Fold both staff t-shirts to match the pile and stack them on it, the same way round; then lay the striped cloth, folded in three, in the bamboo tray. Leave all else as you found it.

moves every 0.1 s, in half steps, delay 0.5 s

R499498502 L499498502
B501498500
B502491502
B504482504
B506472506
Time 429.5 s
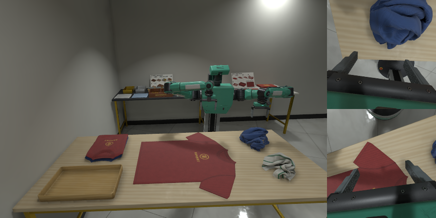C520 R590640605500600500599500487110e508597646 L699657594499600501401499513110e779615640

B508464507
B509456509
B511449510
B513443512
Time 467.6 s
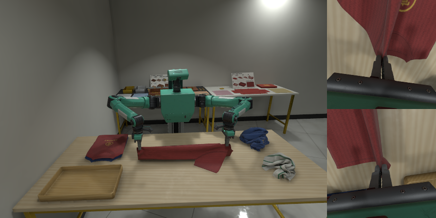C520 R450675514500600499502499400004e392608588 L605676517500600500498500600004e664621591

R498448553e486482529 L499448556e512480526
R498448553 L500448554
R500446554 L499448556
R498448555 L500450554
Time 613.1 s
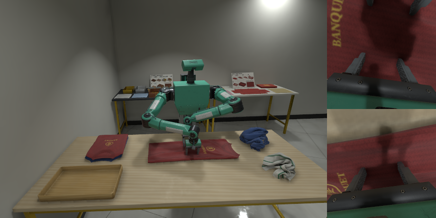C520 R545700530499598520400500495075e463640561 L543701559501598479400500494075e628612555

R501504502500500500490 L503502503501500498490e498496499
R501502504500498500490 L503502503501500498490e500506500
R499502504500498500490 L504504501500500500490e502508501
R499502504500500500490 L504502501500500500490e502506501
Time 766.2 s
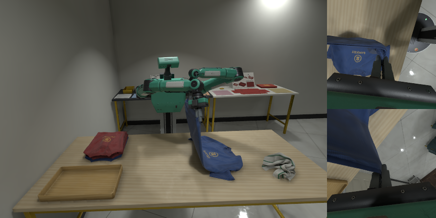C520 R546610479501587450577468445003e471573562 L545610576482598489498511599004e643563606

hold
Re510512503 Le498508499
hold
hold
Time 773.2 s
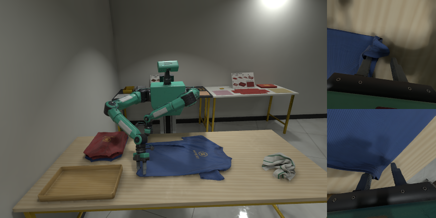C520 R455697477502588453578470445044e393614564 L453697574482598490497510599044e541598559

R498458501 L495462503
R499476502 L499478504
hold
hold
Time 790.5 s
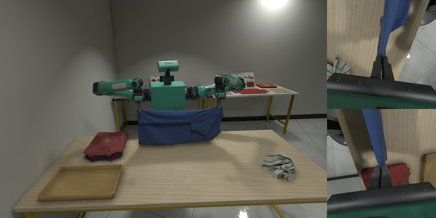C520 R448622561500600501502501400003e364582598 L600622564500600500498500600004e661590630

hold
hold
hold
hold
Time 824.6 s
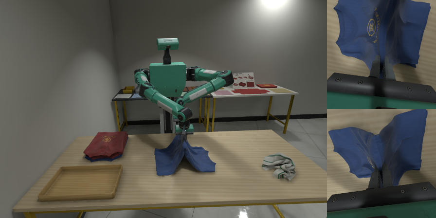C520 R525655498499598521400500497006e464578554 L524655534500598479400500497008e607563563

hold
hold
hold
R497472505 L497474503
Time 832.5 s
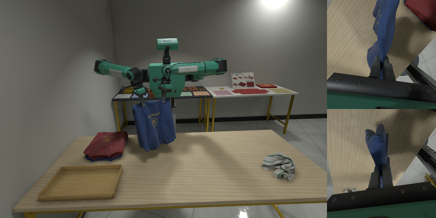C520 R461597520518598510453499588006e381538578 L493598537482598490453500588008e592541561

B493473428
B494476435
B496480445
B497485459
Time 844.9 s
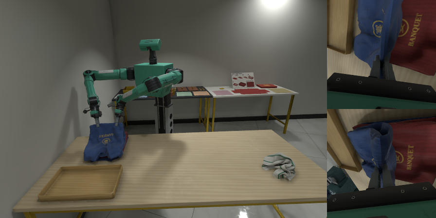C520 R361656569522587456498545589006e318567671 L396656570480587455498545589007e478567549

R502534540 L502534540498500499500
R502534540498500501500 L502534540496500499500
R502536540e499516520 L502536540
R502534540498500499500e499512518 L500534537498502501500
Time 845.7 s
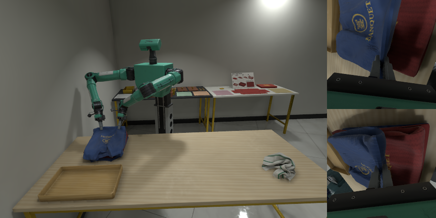C520 R360672586522586453498549587006e316575683 L396672587481586452498549587007e467579557

R502526540 L502526540e503566519
R503518528 L501516527e503542513
hold
R503498503
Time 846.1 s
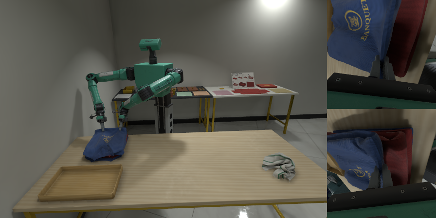C520 R360679594522585452498550587006e316578688 L396679595481585451498550587007e463586561

hold
hold
hold
hold
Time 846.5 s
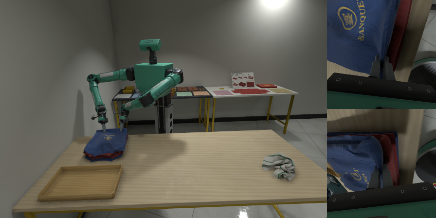C520 R360684601522585451498550586006e316580694 L395684601481585451498550587008e463599565

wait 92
R503492503500500500527 L503494503499500502525
R503488503 L503488503
hold
R503494503 L503494503
R502486515 L502488515
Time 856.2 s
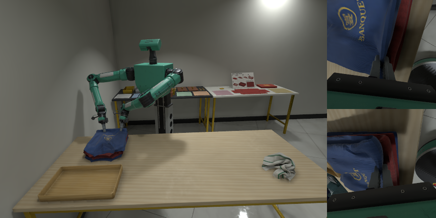C520 R360684601522585451498550587006e316580694 L395684601481585451498550587008e463599565

R500476529 L502476530
R502466538 L502464540
R502458538 L502458540
R503456526 L501458527
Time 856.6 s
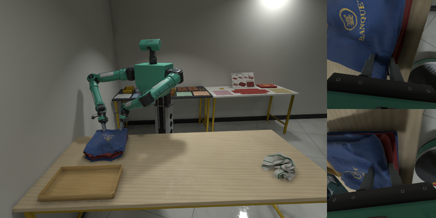C520 R360683601522585451498550587033e316580695 L395683601480584450498550586033e463598565

R503458513 L503460513
R505460505 L503460505e495476497
R503462503 L503462503e495474497
R505474503e503498513 L501474504
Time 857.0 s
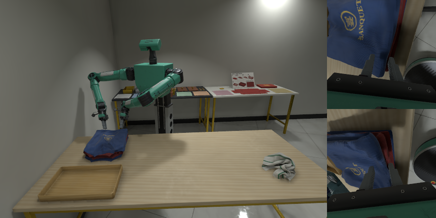C520 R359679606522585451498550587033e316578701 L395678606480585451498550587033e461598566

Re502506509
hold
hold
hold
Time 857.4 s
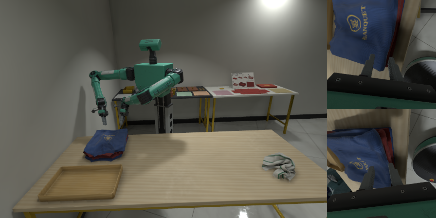C520 R359669609522585451498550587033e317574709 L395669610480585451498550587033e460594567

hold
L504498501
R502498499
hold
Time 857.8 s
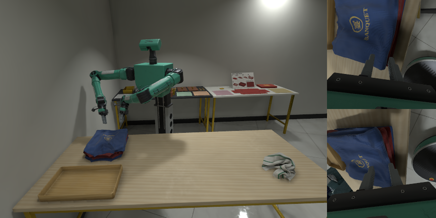C520 R359667610522585451498550587033e317574711 L395667610480585450498550586033e459592566

hold
R504498501
hold
R503482495502500501500 L506482493502500499500
R503456482508500500500 L513456481508500500500
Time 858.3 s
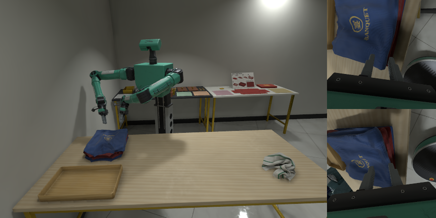C520 R359667609522585451498550587033e317575711 L395667610480585450498550586033e459592566

R502434469513500499500 L518434470512500501500
R504428464515500500500 L522428464515500500500
R502428463515500500500e492472459 L522428463515500500500
R500430463515500500500 L524432463515500500500
R496430460515500500500 L527432462516500500500
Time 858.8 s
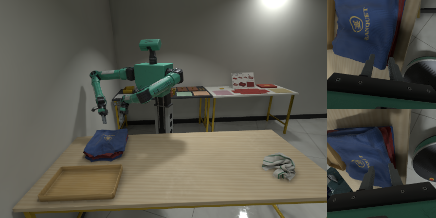C520 R359667609522585452498550587033e317574711 L395667610480585451498550587033e460592566

R499434458516500500500 L529434460516500500500
R500432454516500502500 L529436460516500500500e565466459
R502434455516500502500e501468436 L530436458515500500500
R499434456515500500500e506460433 L528434458515500500500
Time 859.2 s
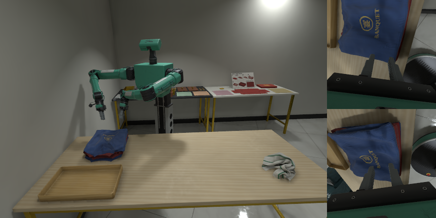C520 R359653602522589460498541591033e316570705 L399652603480589459498541591033e469584556

R499432458515500500500e507464436 L527434460516500500500
R499434458516500500500e509470436 L529436460516500500500
R499434458516500500500e512470433 L529434460515500500500
R499446467512500501500e512472447 L523450469513500499500
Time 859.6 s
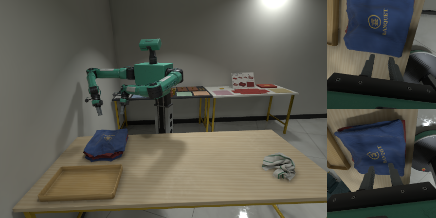C520 R358641594522593469498532595033e315564694 L404640595480593469498532595033e482578547

R502472484 L512474485
hold
hold
hold
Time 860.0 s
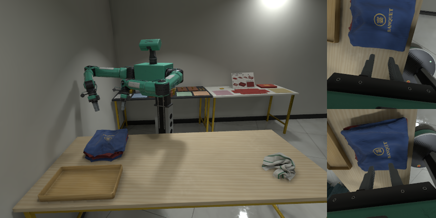C520 R357626584521596481498519598033e317557681 L410625585479596481498519598033e496571541

hold
R504498499 L505500497
L505500497
L504500499
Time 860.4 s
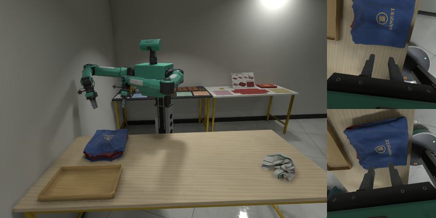C520 R357619579521597487498514599033e318553675 L413619581480597486499513599033e502569539

hold
hold
hold
hold
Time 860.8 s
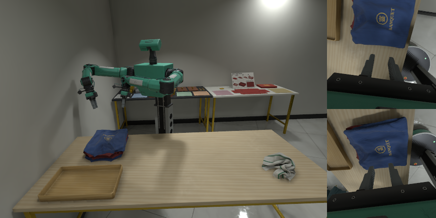C520 R357619580521597487498514599033e318553675 L412619581480597486498514599033e502569539

B498505502
B495513505
B490524508
B486533511
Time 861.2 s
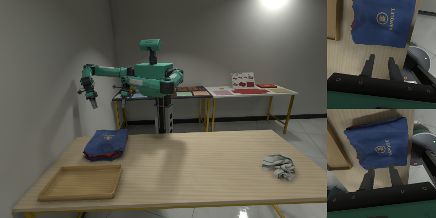C520 R357619579521597487498514599033e318553675 L412619581480597486498514599033e502569539

B482542515
B479549518
B477555520
B475560522
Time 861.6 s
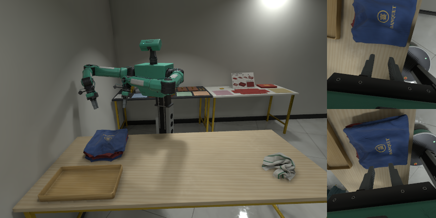C520 R360620578521597487497514599033e320553674 L416619580480597486498514599033e505569539

B473563523
B472565524
B472566524
B472565524
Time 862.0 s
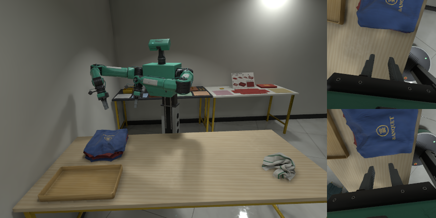C520 R386619572521597488493514599033e338553666 L441619576481597485493514599033e529569539

B474561523
B476556521
B479551519
B481544516
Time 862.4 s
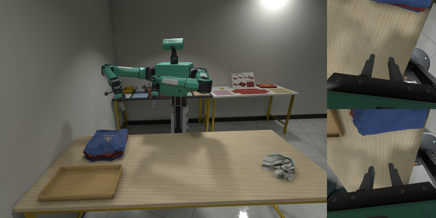C520 R422619564522597489486514598033e368553656 L477619572482597484486514598033e566569541

B485536513
B489526510
B493517506
B497508503
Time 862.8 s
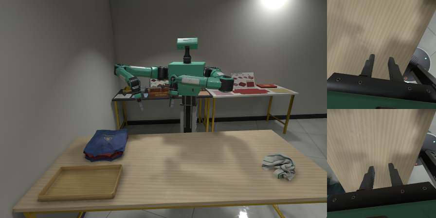C520 R457619559523597491480514597033e397553647 L511619570482597483480514597033e602569546

B499507502
B499513504
B497525507
B496536511
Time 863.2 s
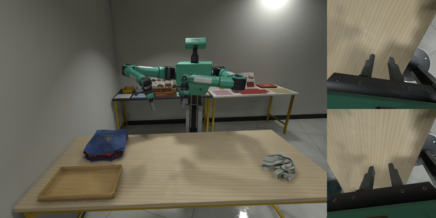C520 R475619558523597491477514596033e416553643 L529619571483597482477514596033e625569550

B495546514
B495554516
B494560517
B493564519
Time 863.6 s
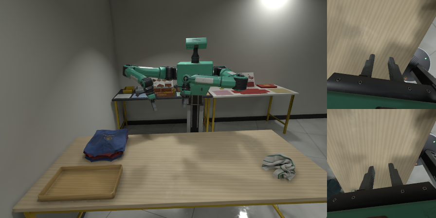C520 R479620556524597492476514596033e420553641 L533620570484597482476514596033e630569550

B492568521
B492570521
B492571521
B492569521
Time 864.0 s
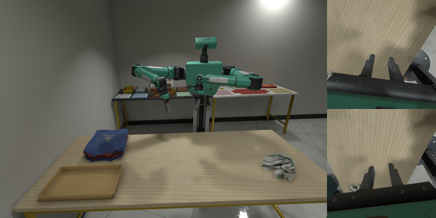C520 R507619550523597493471514595033e440553632 L560619565484597481472514595033e654569550

B492565520
B493560518
B494554517
B495546514
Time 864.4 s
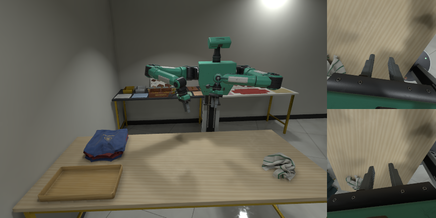C520 R542619543524597494466514593033e471553622 L595619562485597480466514593033e688569551

B496537511
B498527508
B499516505
hold
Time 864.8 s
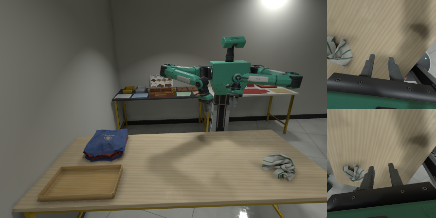C520 R577619538524597495461514591033e502553613 L628619560486597480461514591033e723569555

hold
hold
hold
hold
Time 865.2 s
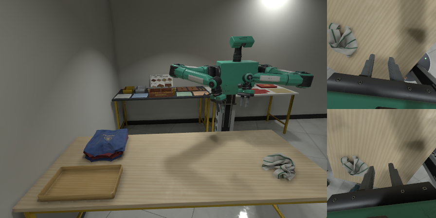C520 R595619536524597496458514590033e520553608 L646619559487597479459514590033e743569558

hold
hold
hold
hold
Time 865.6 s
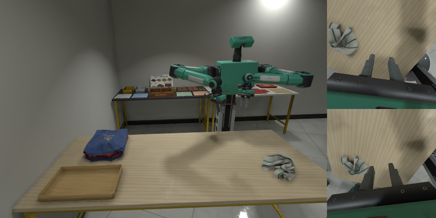C520 R595619536525597496458514590033e522553608 L646619559487597479458514590033e745569558

hold
hold
R503502503 L503502503
R503514503e503518495 L503514503e500518500
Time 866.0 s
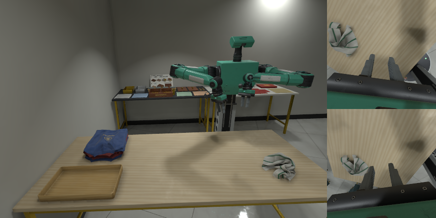C520 R596619536524597496458514590033e522553607 L647619559487597479458514590033e745569558

R501528502e503534495 L501530502e500534500
R501542502e503544495 L502544501e500546500
R502550501e503548495 L502552501e500550500
R503552503e503550495 L503550503e502552501
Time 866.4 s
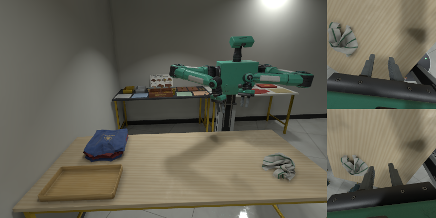C520 R596619536524597496458514590033e522553608 L647619559487597479458514590033e745569558

R503548503e503550495 L503546503e500552500
R503542503e503548495 L501544502e500548500
R501542502e503546495 L501544502e500546500
R501542502e503546495 L501542502e500546500
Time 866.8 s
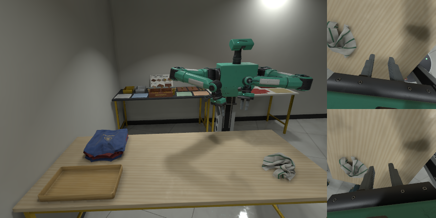C520 R596625536524597496458514590033e522559608 L646625559487597479458514590033e745575558

R502542501e503546497 L502542501e500546500
R504542501e503548495 L504544501e500548500
R503542503e503548497 L503544503e500548500
R501538502e503546497 L503538503e500546500
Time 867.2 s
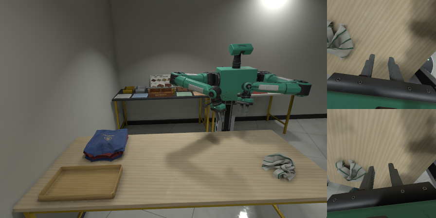C520 R596637536524597496458514590033e522569607 L647637559487597479458514590033e745585558

R501524502e502536499 L501524502e500534500
hold
L501500502
hold
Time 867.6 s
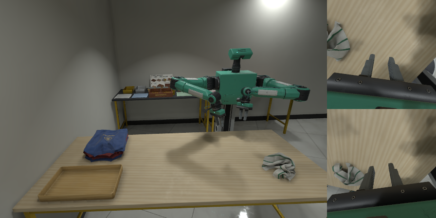C520 R596645536525597496458514590033e522578607 L647645559487597479458514590033e745595558

hold
hold
R527508483496488507506 L534508482503510497507
R551516464493478512500 L564516463505522491500
